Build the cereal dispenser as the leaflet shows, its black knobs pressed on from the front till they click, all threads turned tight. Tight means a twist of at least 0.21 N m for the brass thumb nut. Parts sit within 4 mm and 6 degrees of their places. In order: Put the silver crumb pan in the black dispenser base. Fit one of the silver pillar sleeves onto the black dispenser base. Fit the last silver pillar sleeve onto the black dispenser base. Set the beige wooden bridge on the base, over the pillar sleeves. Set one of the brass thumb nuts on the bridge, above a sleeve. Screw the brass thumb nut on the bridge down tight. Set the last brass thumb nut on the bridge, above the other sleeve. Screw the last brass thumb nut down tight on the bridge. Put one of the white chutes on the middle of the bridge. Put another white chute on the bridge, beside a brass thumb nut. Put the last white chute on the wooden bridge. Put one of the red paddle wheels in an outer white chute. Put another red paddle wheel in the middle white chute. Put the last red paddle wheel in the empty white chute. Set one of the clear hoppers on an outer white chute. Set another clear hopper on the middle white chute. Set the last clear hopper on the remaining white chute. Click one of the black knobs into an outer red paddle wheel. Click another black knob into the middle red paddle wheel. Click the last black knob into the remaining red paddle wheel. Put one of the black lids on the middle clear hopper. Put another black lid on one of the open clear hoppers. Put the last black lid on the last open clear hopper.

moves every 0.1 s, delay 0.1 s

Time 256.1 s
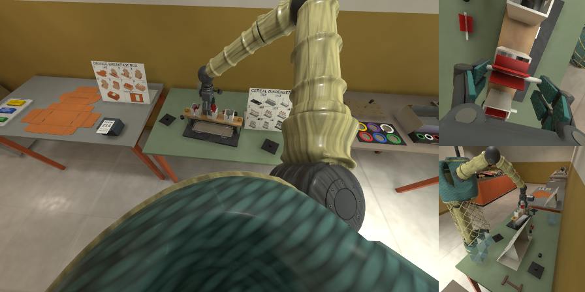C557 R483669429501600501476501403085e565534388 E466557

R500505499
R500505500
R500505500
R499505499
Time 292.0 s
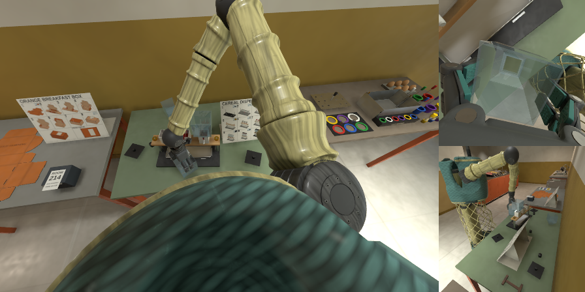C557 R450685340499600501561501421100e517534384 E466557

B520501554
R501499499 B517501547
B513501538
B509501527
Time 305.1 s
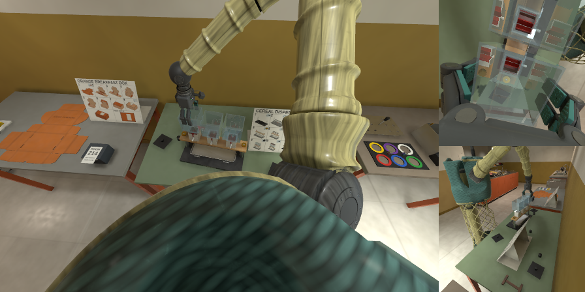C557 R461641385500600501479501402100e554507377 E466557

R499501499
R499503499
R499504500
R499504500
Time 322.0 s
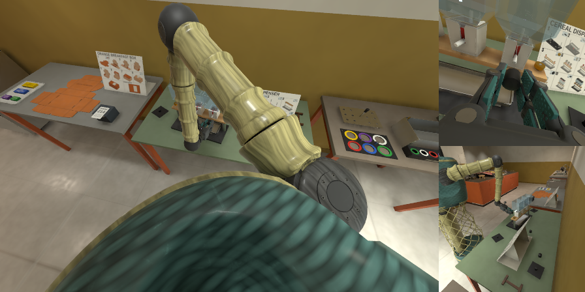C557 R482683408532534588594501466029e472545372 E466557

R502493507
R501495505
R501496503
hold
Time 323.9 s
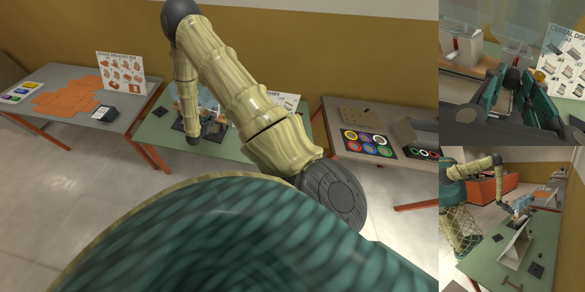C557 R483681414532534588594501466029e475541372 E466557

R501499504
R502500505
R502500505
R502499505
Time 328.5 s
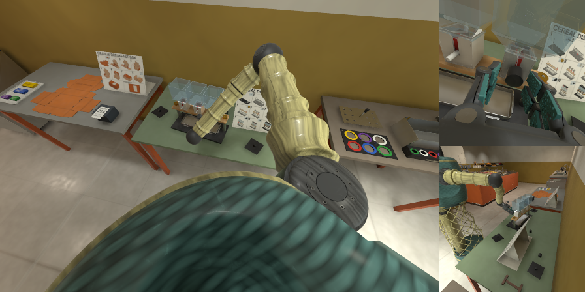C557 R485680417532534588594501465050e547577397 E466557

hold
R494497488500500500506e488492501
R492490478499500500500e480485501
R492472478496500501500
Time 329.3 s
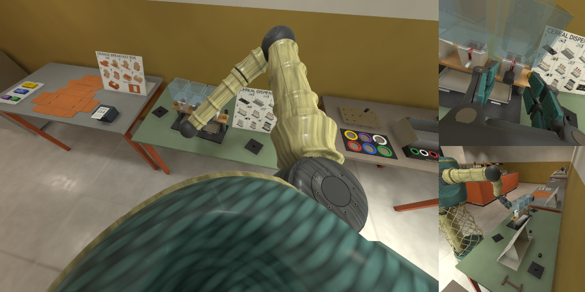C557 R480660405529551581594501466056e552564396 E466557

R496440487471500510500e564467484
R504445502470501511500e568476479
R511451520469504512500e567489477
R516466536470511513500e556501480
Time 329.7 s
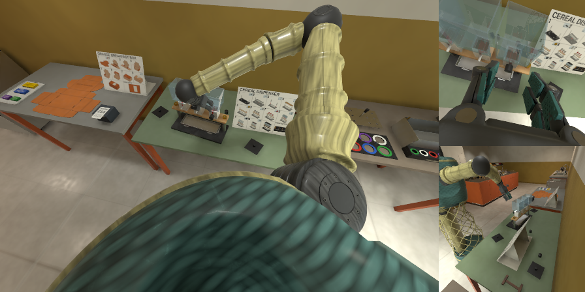C557 R481635404519583552593501464056e579550389 E466557

R519479545472518514500e541508485
R519488547475522515500e531513489
R519489546478524516500e525514491
R520490545481526517500
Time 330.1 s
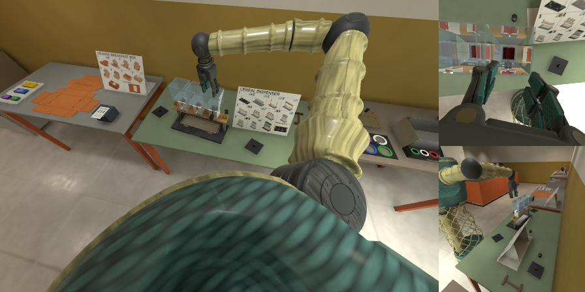C557 R489627423506599510580501440056e598552382 E466557

R519490545484527517500
R519490546488529517500
R519490546491530516500
R520490548495532513500e514509493
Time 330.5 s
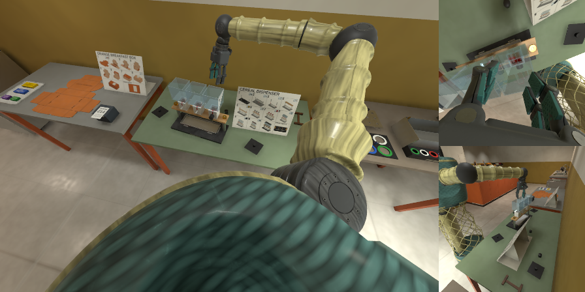C557 R498623443480597489547500412056e605557379 E466557

R521490550498534509500e510507495
R522492551500536504500e505501497
R521498550501537501500e500499500
R517514543501536499500e497502502
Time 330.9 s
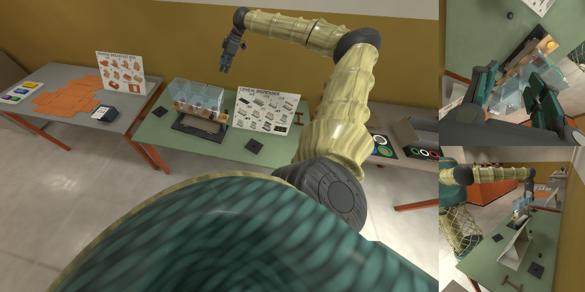C557 R508619466465594500496499400056e609559377 E466557

R514532534501537499500e497506503
R508547520501537499500
R504555508501537499500
R501560501501537498500e495510504
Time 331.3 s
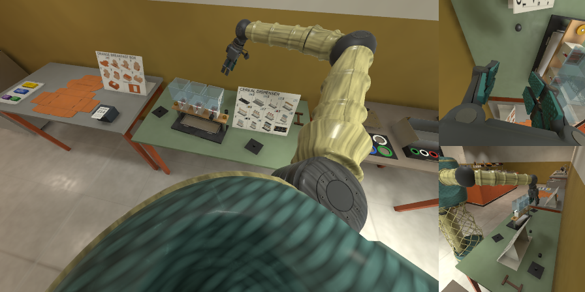C557 R514635479471594518444499417056e608562378 E466557

R499561499501536498500
R498562498501535499500
R498563497501534499500e480512511
R499564497501532499500e475515513
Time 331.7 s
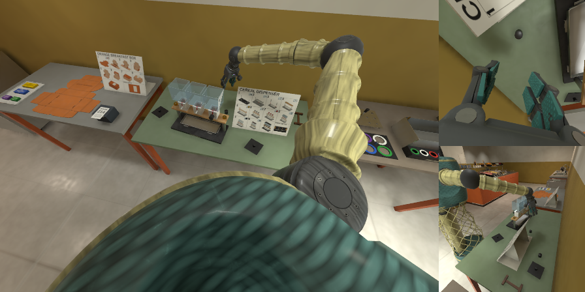C557 R514662479485594530409499459056e603566381 E466557

R499564498501529499500e470519515
R499563499501524499500e469520514
R499560498501519499500e471522511
R499551497501511499500e476523509
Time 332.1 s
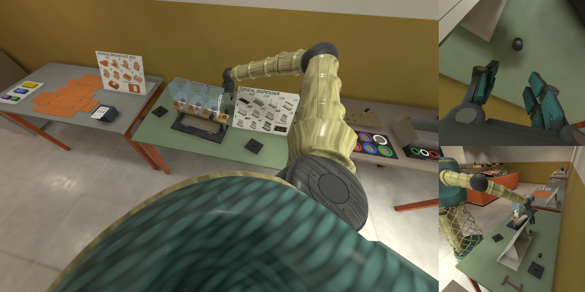C557 R515689480499594534400500499056e591573387 E466557

R498539497
R498521497
R499505498
hold
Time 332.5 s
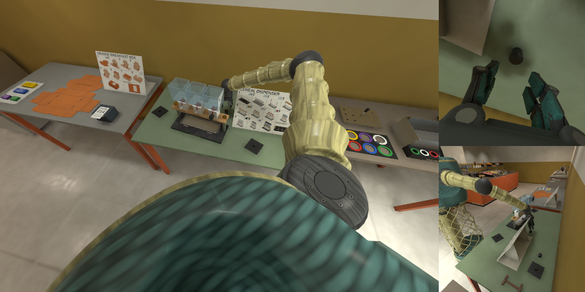C557 R515703479502594534400501505056e583580389 E466557

hold
hold
hold
R500513495
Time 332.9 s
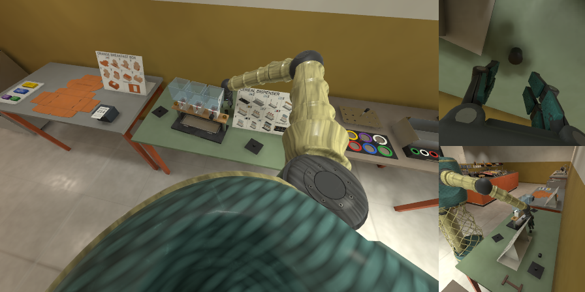C557 R515703479502594534400501505056e583580389 E466557

R500526490
R500530491
R500526495500500500500
R500521497e493513501
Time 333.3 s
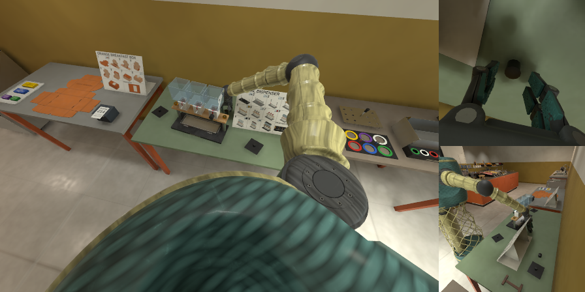C557 R515714476502594534400501504056e581584390 E466557

R499515498e496513500
R499507499e496506501
Re499500500
hold
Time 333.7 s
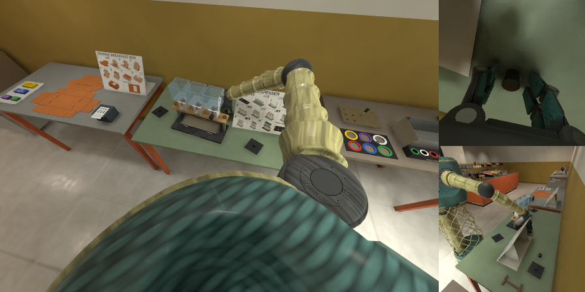C557 R515720476502594534400501504056e578588390 E466557

hold
R500500500500500500460
R500500500
hold
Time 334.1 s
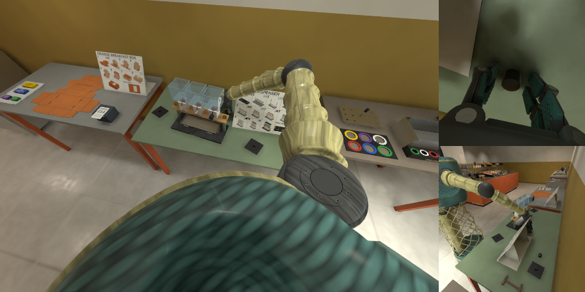C557 R515720476502594534400501504048e578588390 E466557

hold
hold
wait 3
R500485499
R500470499
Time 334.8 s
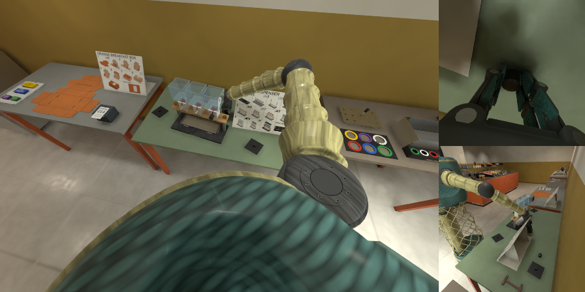C557 R515720476502594534400501504030e578588390 E466557

R500457500e518480496
R499450499e520479495
R499447499e520475494
R499446500e519476494
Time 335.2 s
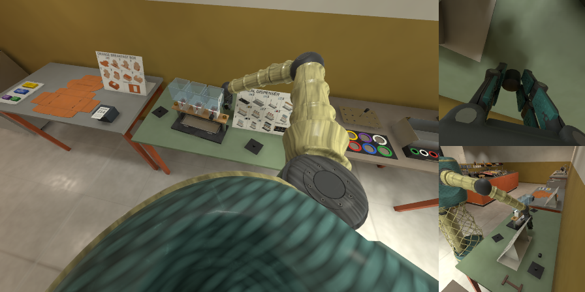C557 R515703476502594534400500504030e586580389 E466557

R500446500e518479493
R500446500e516479493
R499445500e515481493
R499446500
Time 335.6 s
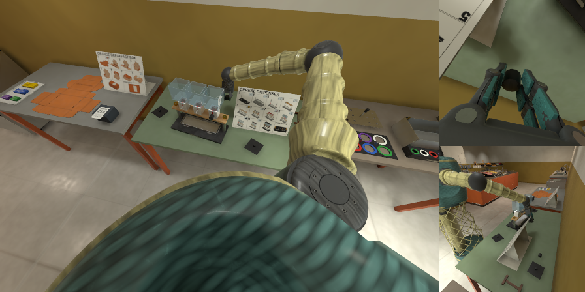C557 R515680476502594534400500504030e594570386 E466557

R499446500
R500446500
R499446500e509485494
R499446499e509488494
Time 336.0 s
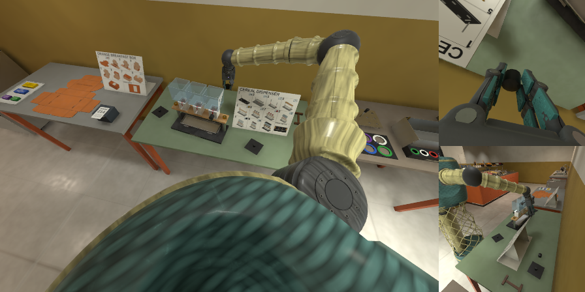C557 R515656476502594534400500505030e600562382 E466557

R500447499e508487494
R499447500e505485495
R499451500e502487497
R499461500
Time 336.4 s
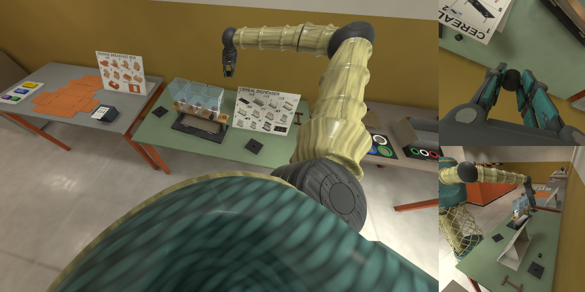C557 R515632476502594534400500505030e603555380 E466557

R499478500
R499493499
hold
hold
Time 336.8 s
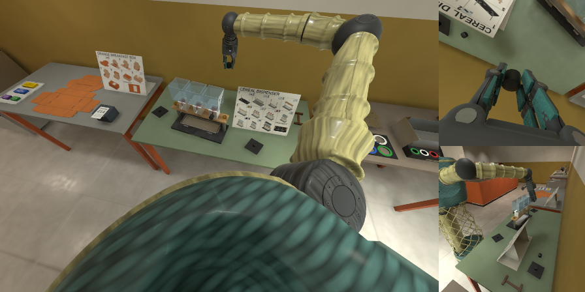C557 R515621476502594534400500505030e604552379 E466557

hold
hold
R499499499
hold
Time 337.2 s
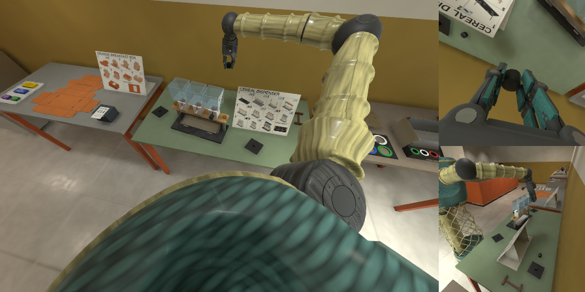C557 R515621476502594534400500505030e604552379 E466557

hold
R499499499 B500500503
B499500510
B499500520
R497499499 B500500531
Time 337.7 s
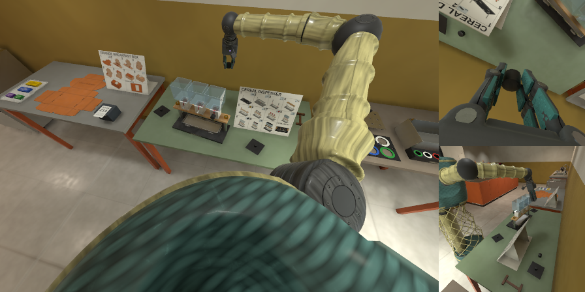C557 R515621476502594534400500505030e605552378 E466557

B500500541
R495500500 B500500550
B500500558
R497498498 B500500564
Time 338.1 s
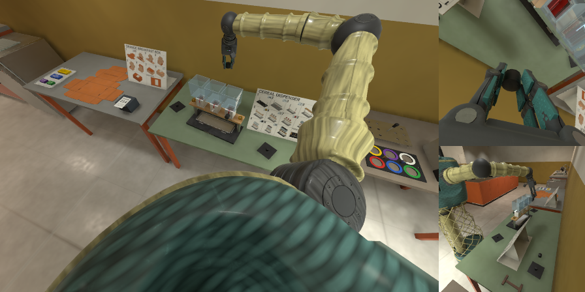C557 R513622475502594534400500505030e606552376 E466557

R497498498 B500500570
B500500575
R497499498 B500500578
R497499498 B500500579
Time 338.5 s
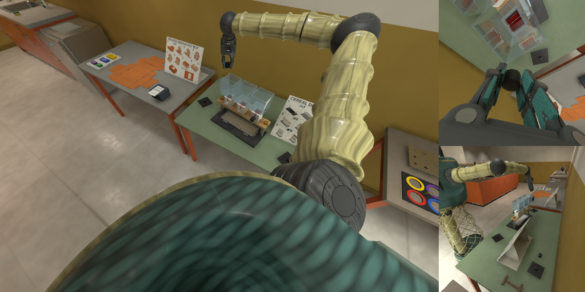C558 R512622475502594534400500505030e606552375 E466557

B500500577
B500500576
B500500573
R501500499 B500500569
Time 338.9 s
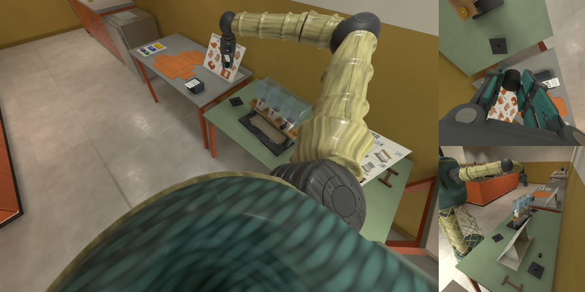C557 R512621475502594534400501505030e606551376 E466557

B501500563
B501500555
R504501501 B500500546
B500500537
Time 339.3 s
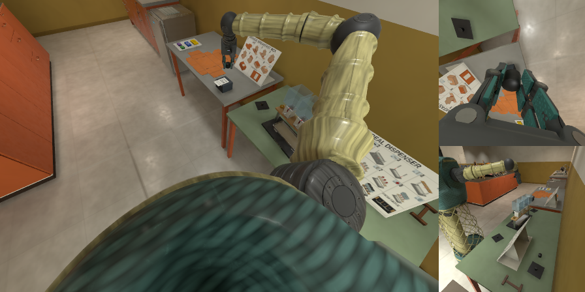C557 R514622476502594534400501505030e606552377 E466557

B500500526
R500497497 B500500516
R502498498 B499500506
B494500497
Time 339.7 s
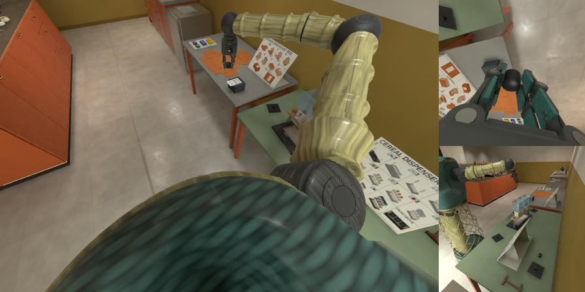C557 R514621476502594534400501505030e604552379 E466557

B484500490
B474500485
B464501479
R502496496 B455501473
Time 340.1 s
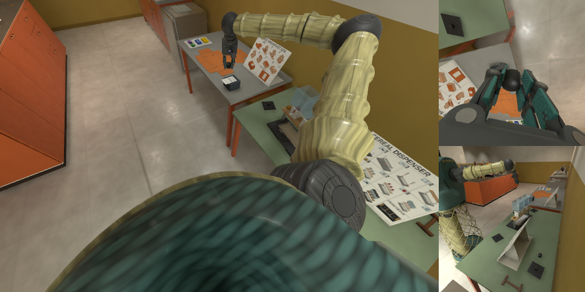C557 R514622475502594534400501505030e601552381 E466557

B448501471
B442502468
B436502464
B435502464
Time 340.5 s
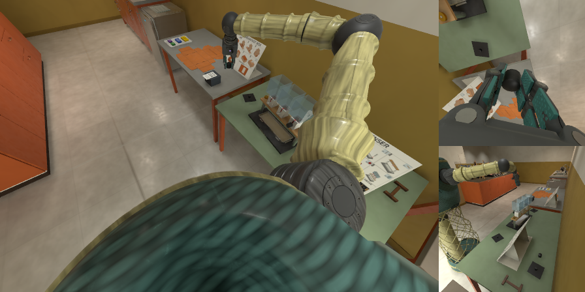C557 R515622476502594534400501505030e600552382 E466557

B434502463
B434502463
B437502465
B442502468
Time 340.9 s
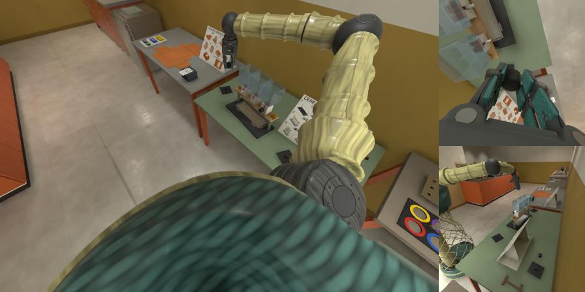C557 R514622475502594534400500505030e599552382 E466557

B448502472
B456501476
B465501481
B474501486
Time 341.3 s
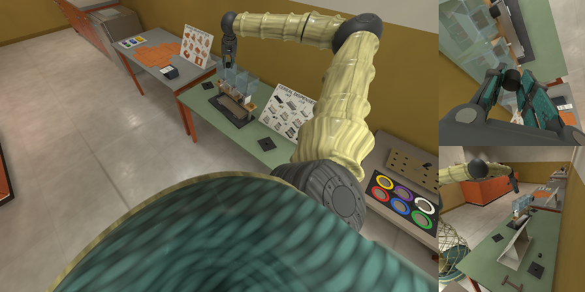C557 R512621475501594534400500505030e598552380 E466557

R495501500 B484500492
hold
hold
hold
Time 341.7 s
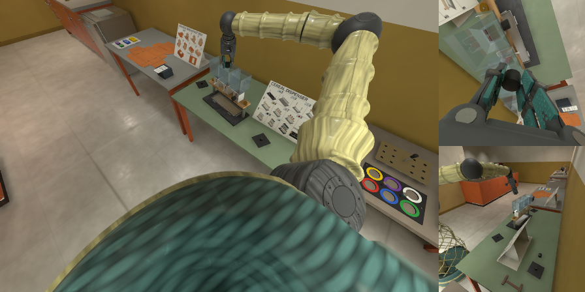C558 R512621474502594534400500505030e600551378 E466557

hold
hold
hold
hold
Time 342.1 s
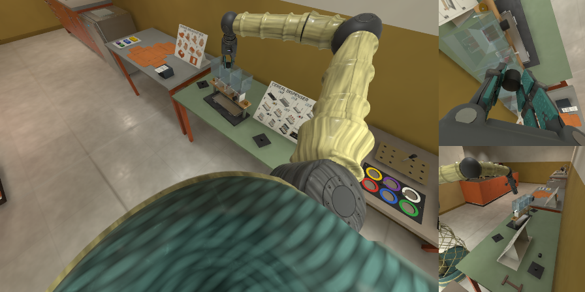C557 R514621476502594534400501505030e604552380 E466557

hold
hold
hold
R489508496500493500500
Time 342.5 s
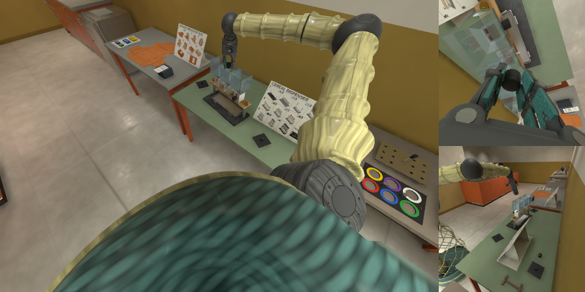C557 R514622475502594534400500505030e602552378 E466557

R479519495500485500500
R477523496500475500500
R480522496500466500500
R485521497499462501500e503515501
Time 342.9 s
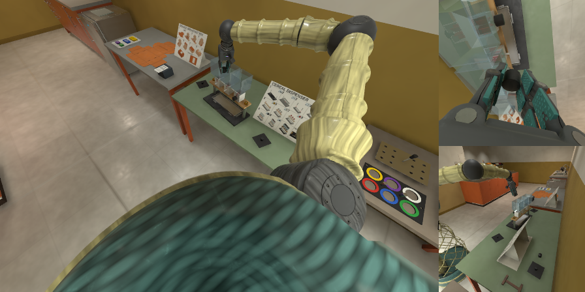C557 R507630474493594533403501476030e602553380 E466557

R489520498497462500500e497514504
R490520499493464496500e485510509
R488517499491465491500
R489516497490466487500
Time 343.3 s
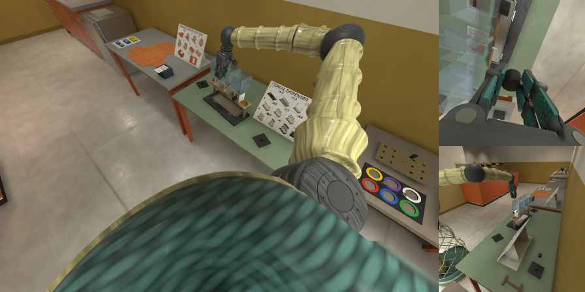C557 R501639473482597518430500428030e598558382 E466557

R489514496491466484500
R490514496493467482500e456501515
R492515498495468481500e456503514
R494517499497468479500e458502511
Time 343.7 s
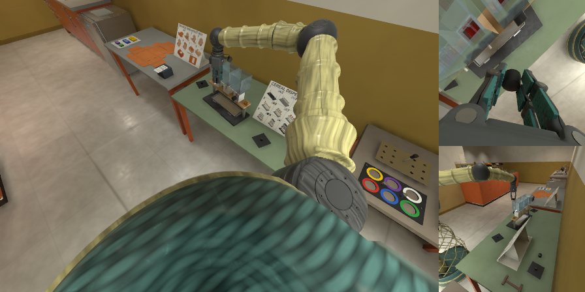C558 R496646472502600500475500403030e579558388 E466557

R496516501500469478500e460499509
R499518502502470477500e463499507
R501519504505470477500e469499505
R501521505508471476500
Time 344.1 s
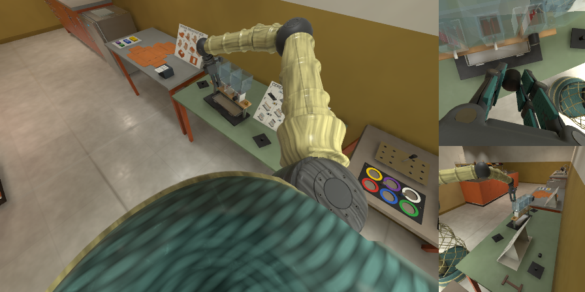C557 R496653474533594508522501402030e563558394 E466557

R499520504511472476500
R498520503514475475500e471498502
R500523504518480474500e464507503
R503530506521488473500e451519503
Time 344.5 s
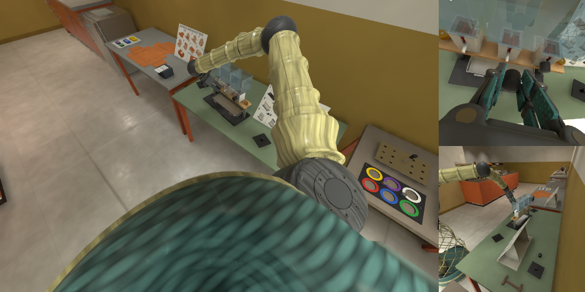C557 R496663476556573540558500419030e550557395 E466557

R504535508522496473500e440534501
R504533508518499480500e450537499
R504528506511499488500e470534499
R506521504506499495500
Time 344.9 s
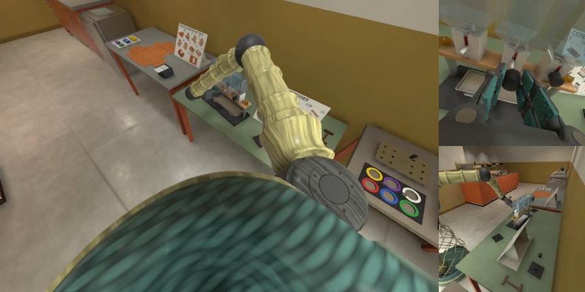C557 R498677478572537559564500423030e529570395 E466557

R505516503
R502508502
hold
hold
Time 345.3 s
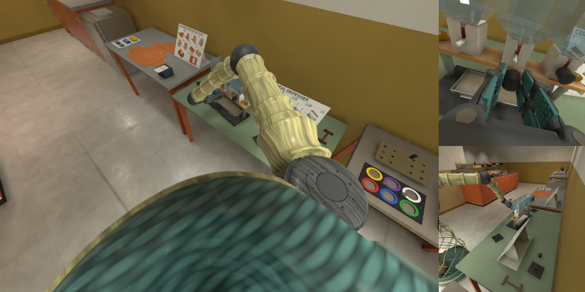C557 R499683480572533561564501423030e524577395 E466557

hold
hold
hold
R500500500
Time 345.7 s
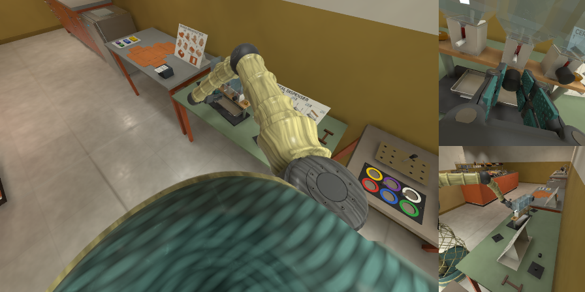C557 R499683480572534561564501424030e524577395 E466557

R501500501
hold
hold
hold
R503495502
